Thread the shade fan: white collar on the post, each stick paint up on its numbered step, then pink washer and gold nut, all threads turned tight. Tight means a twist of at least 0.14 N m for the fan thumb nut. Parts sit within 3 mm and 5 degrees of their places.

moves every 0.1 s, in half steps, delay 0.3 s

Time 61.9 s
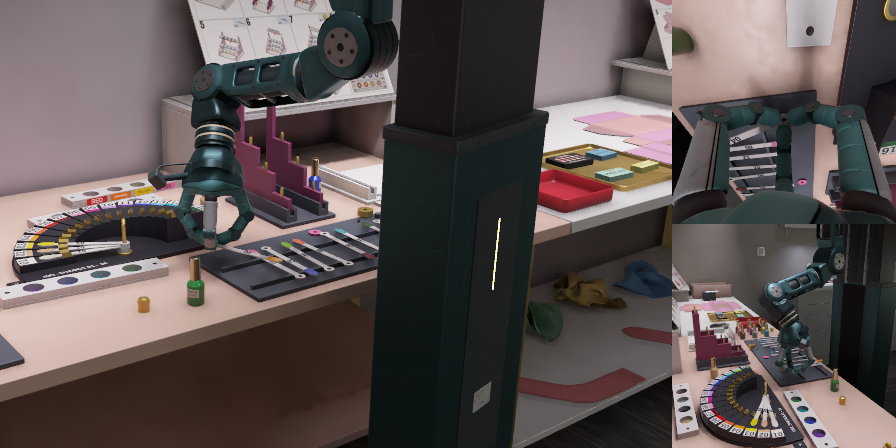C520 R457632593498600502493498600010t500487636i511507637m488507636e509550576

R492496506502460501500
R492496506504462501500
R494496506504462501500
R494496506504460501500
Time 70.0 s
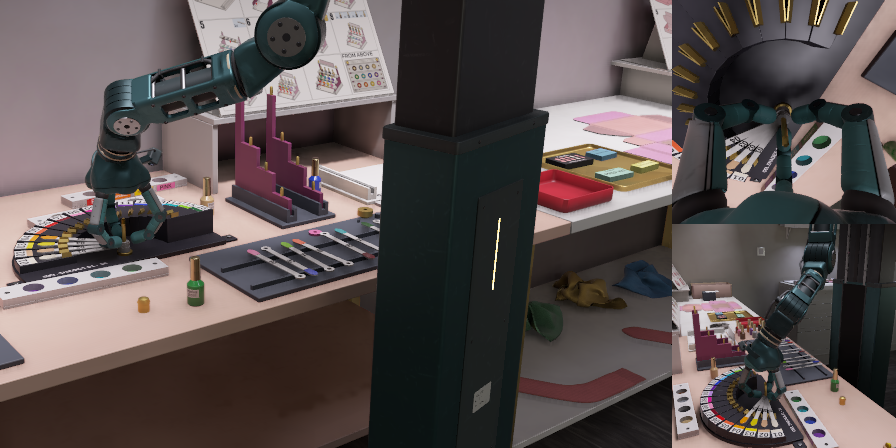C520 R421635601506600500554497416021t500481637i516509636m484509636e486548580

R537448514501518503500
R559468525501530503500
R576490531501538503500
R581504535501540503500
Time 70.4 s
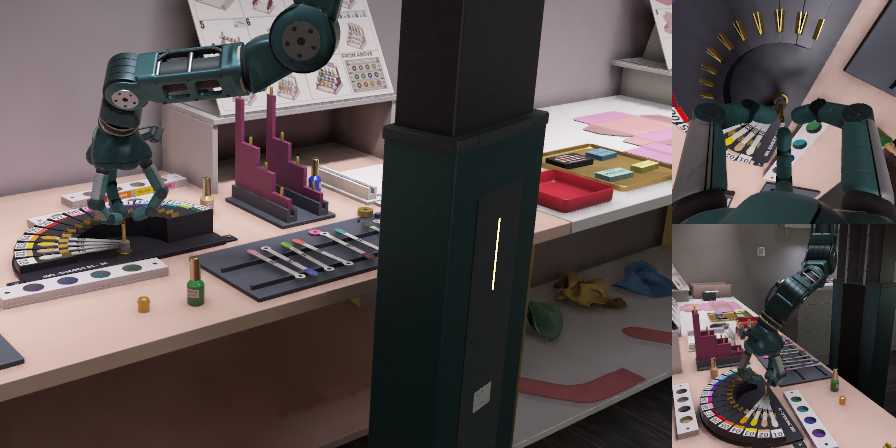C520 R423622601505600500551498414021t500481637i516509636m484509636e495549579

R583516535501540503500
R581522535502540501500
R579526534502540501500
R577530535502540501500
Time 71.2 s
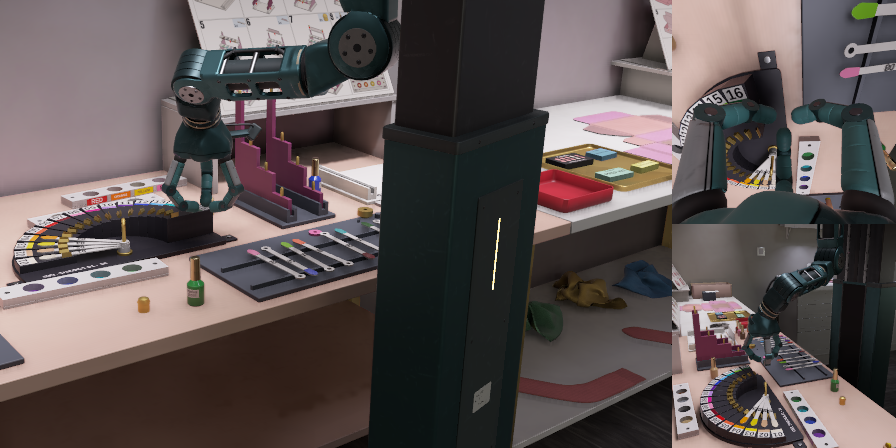C520 R455626615501600500498500400021t500481637i516509636m484509636e514549575

R540518519500522500500
R524510512500512500500
hold
hold
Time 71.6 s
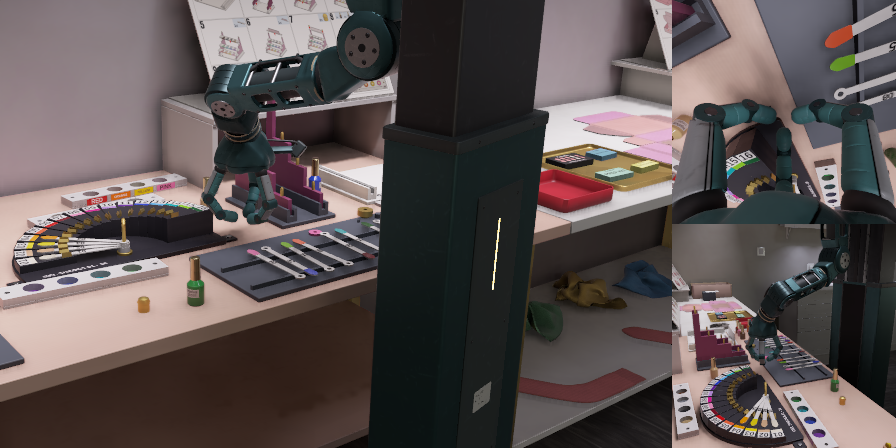C520 R469633621500600499473499404021t500481637i516509636m484509636e516549572

R500500500
hold
B499500500
B492500500
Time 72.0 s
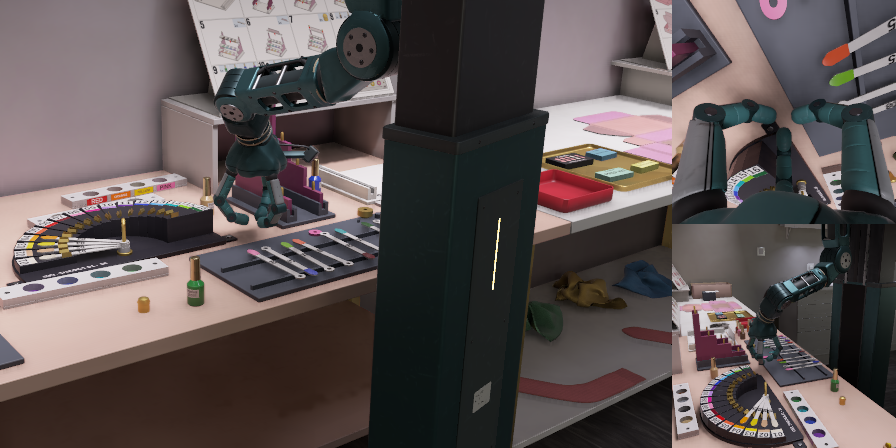C520 R471633622500600500470499405021t500481637i516509636m484509636e516549571

B479500500
B464500500
B452500500
B443500500
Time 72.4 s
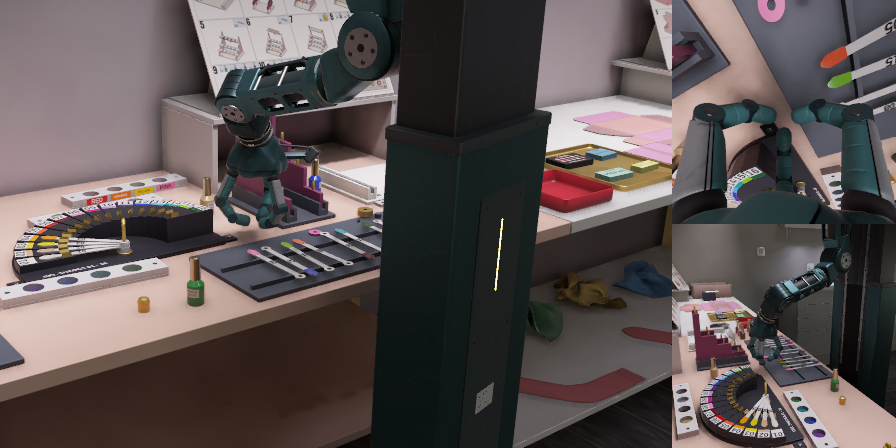C520 R473634621500600499470499405021t500481637i516509636m484509636e519549569

B439500500
B438500500
B442500499
B450500499
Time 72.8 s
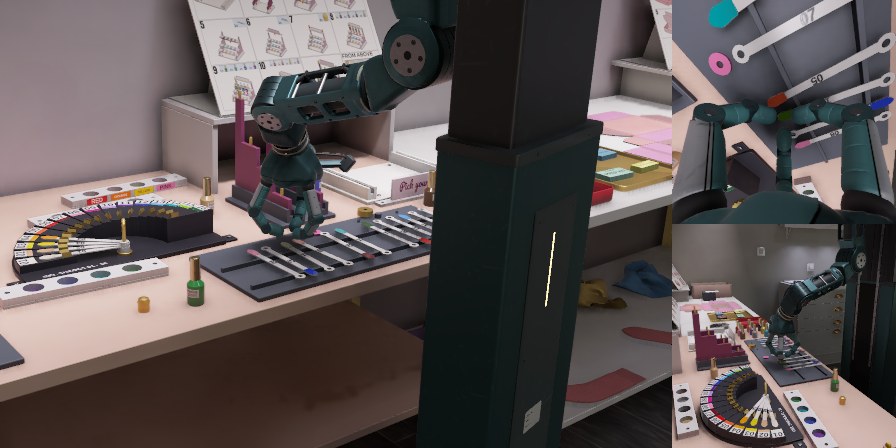C520 R489633608500600500470500405021t500481637i516509636m484509636e531549560

B462500500
B475500500
hold
hold
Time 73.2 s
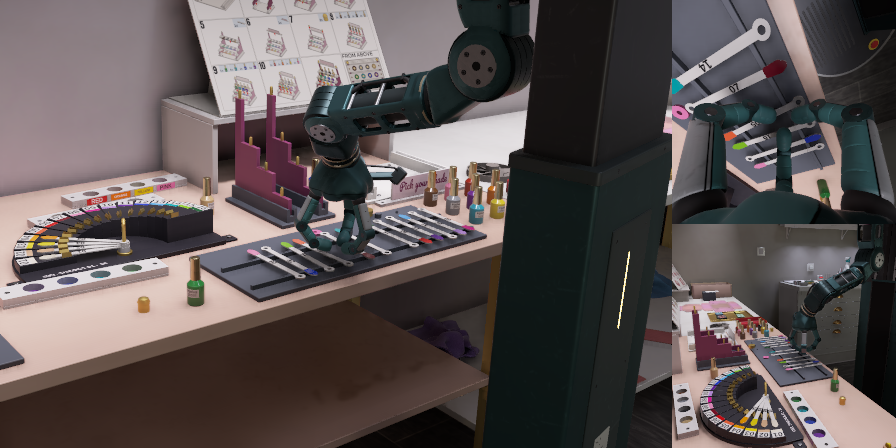C520 R507633594499600500470500405021t500481637i516509636m484509636e550549544

hold
hold
hold
hold
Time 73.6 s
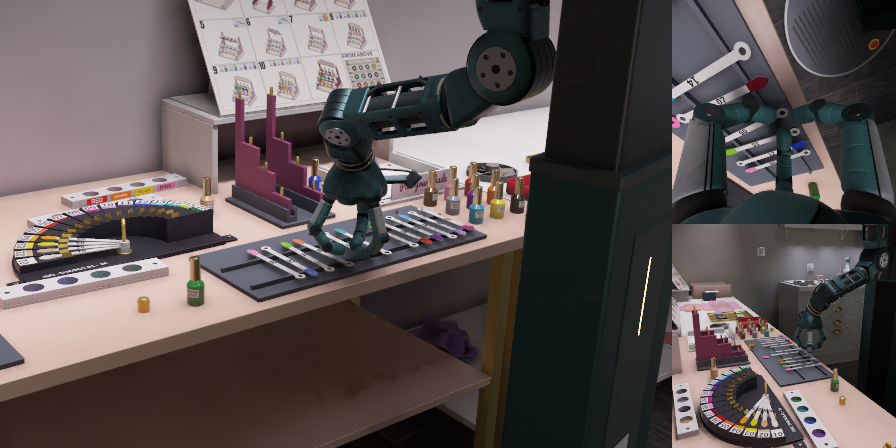C520 R510633592500600500470500405021t500481637i516509636m484509636e555549541

hold
hold
hold
hold
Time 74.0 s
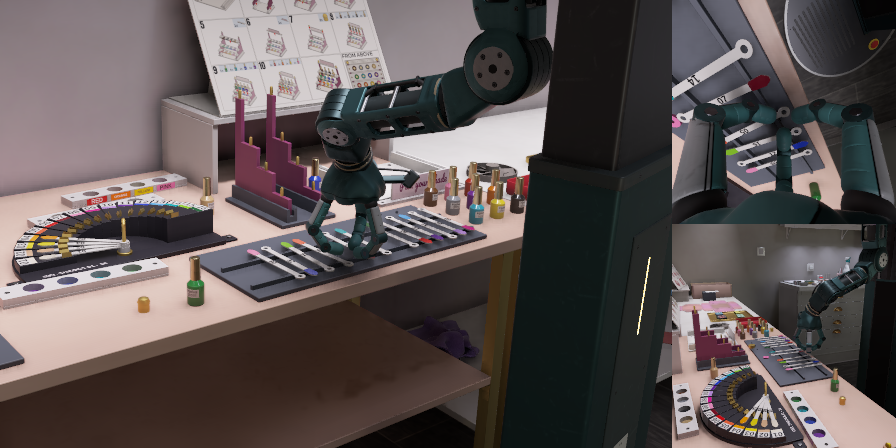C520 R510633591500600500470500405021t500481637i516509636m484509636e555549541

hold
hold
R498508499
R496518499
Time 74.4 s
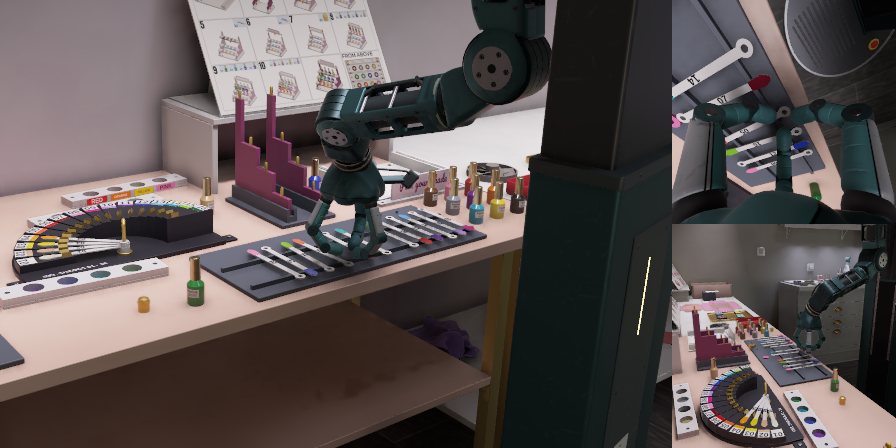C520 R510633592500600500470499405021t500481637i516509636m484509636e555549541

R496520501
R497518501
R500512500
R501506498
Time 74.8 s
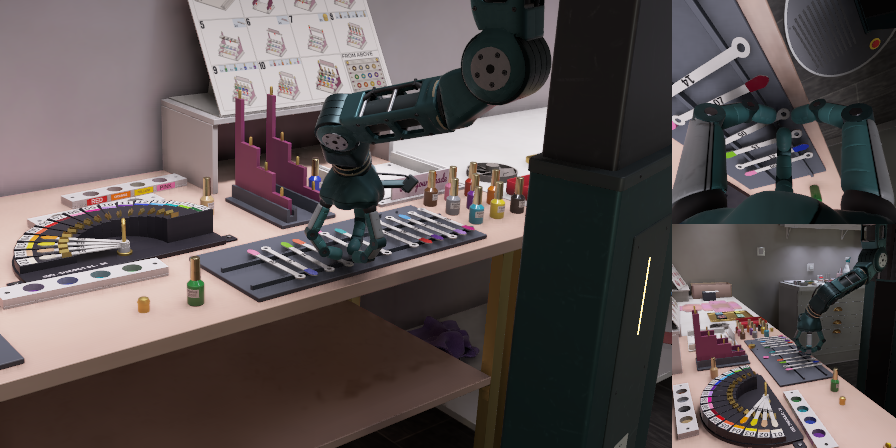C520 R510636591500600500470499405021t500481637i516509636m484509636e554549542

hold
R500500500
Rt500504500i498499500m502499500
Rt500506500i496497500m504498500
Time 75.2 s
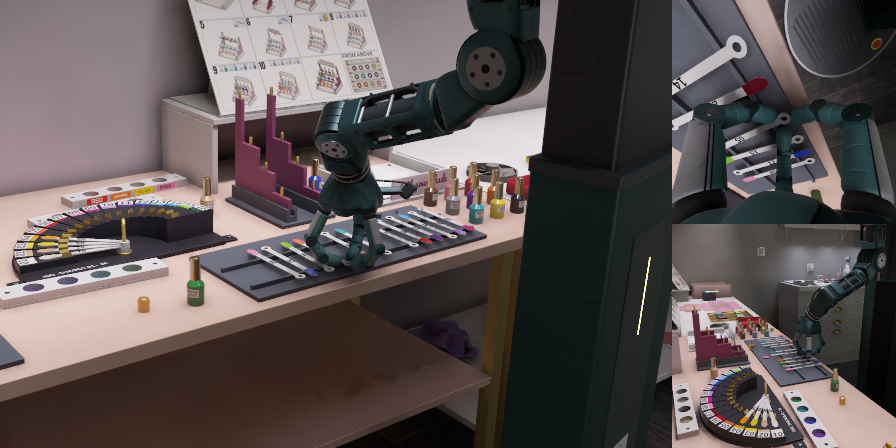C520 R510638591500600500470500405021t500481637i516509636m484509636e553549542

R500502500
Rt500504500i496498500m504498500
Rt500501499i498499499m502499499
Rt500503498i496498497m504498497
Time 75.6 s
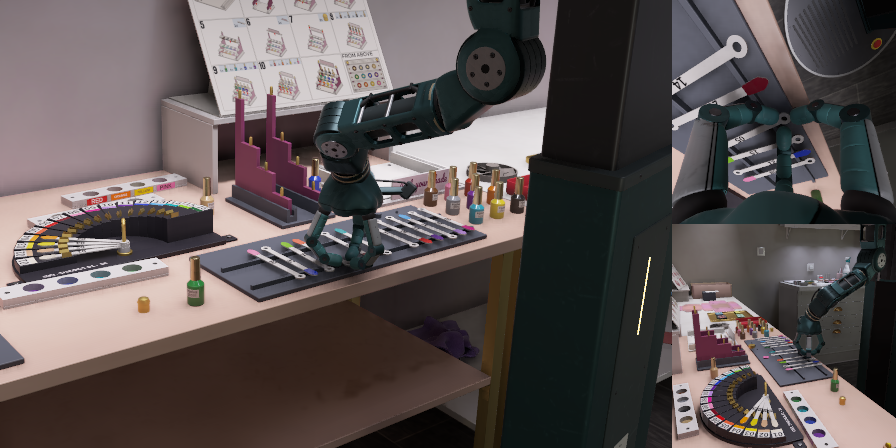C520 R510638592500600500470500405014t500486637i514508637m486508636e553549542

hold
Ri496498497m504497497
hold
hold
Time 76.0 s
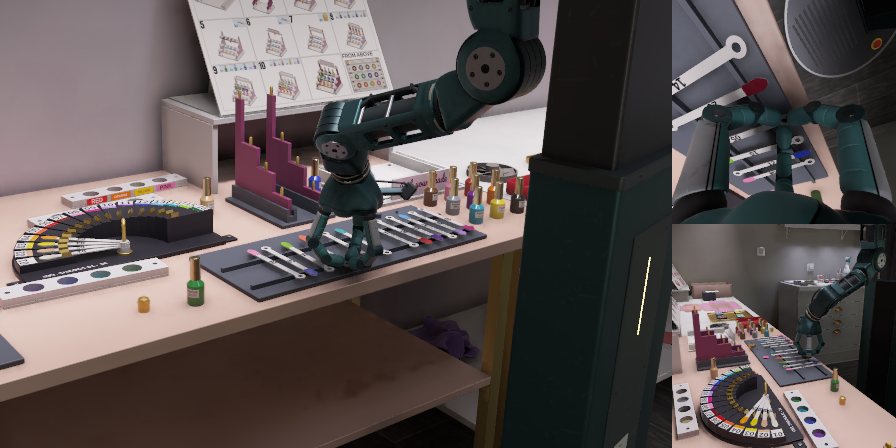C520 R510638591500600500470500405010t500488636i512507636m488507636e553549542

R500494500
R500488500
R494480498
R485472495502496501500
R460468487502488501500
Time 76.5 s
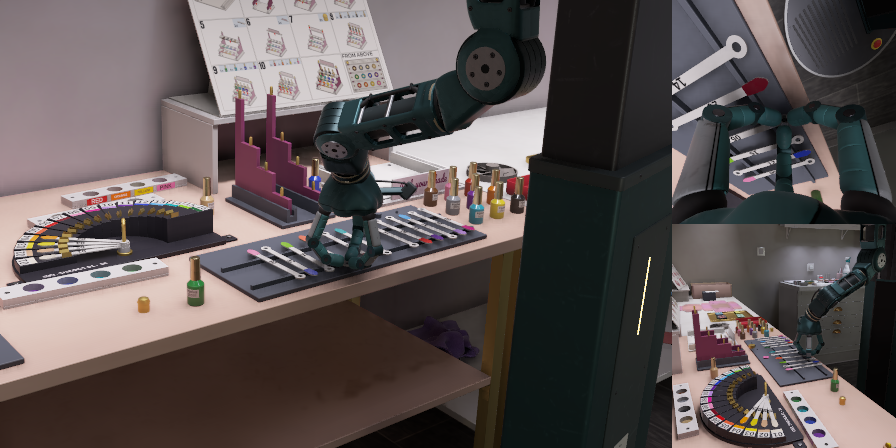C520 R510637592500600500470500405010t500488636i512507636m488507636e553549542

R435468481500480500500
R413470476500474500500
R405470474500472500500
R404470471500472500500
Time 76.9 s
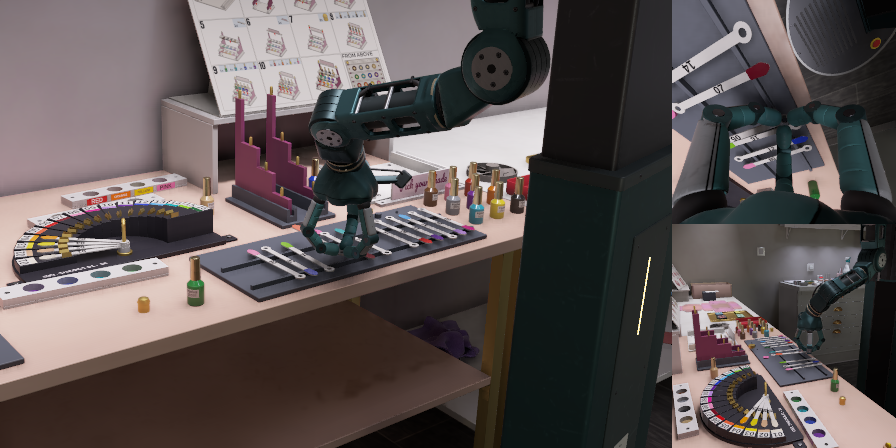C520 R504631590499600501475501403010t500488636i512507636m488507636e553549543

R404472471500472500500
R404474471499472502500
R404474473499472502500
R404476473498472499500
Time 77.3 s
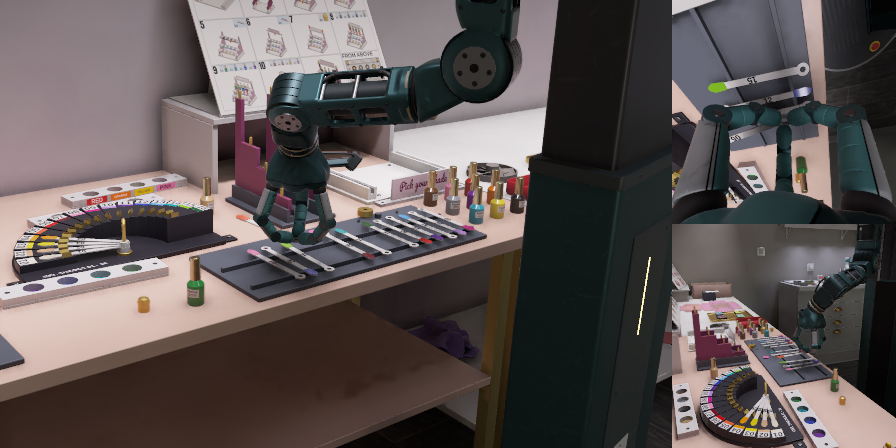C520 R487626585500600501492501400010t500488636i512507636m488507636e546550547

R407480474498472499500
R419488478500476500500
R435494481500480500500
R456498486500486500500
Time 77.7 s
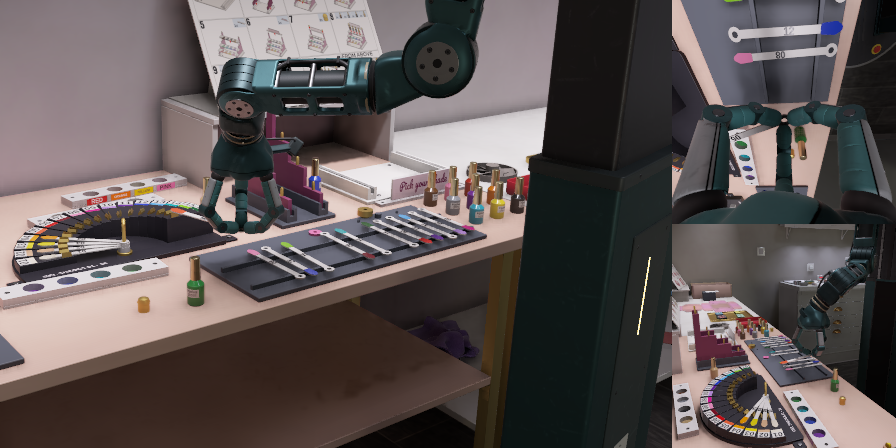C520 R467621579499600501513501401010t500488636i512507636m488507636e533549550

R475500492500492500500
R490500497
hold
hold
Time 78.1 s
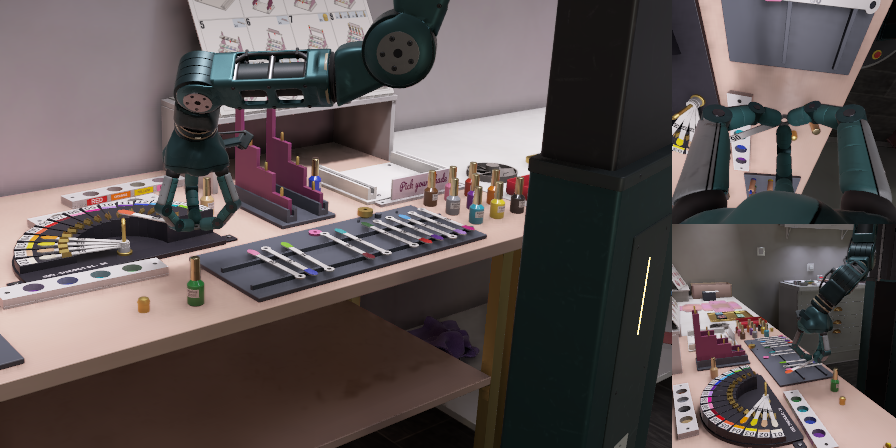C520 R453619575500600501527501404010t500488636i512507636m488507636e521546550

B504500500
B515500500
B531500499
R494504504498500499500 B545500499
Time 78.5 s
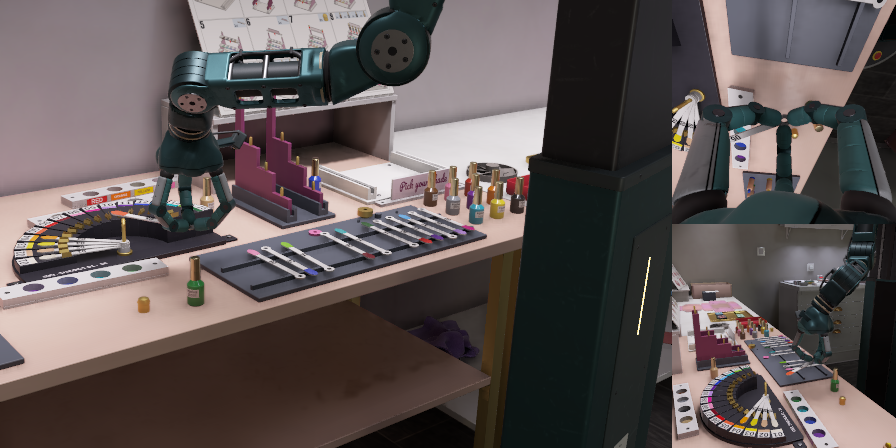C520 R451619575500600501529501404010t500488636i512507636m488507636e520546550

R491506508 B555500499
B559500499
B557500499
B550500499
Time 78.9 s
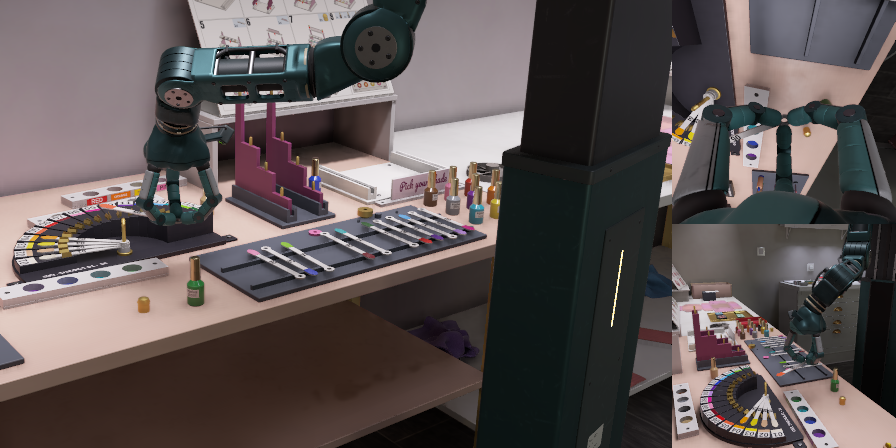C520 R441619583500600501528501404010t500488636i512507636m488507636e507546561

B538500499
B522500499
hold
hold
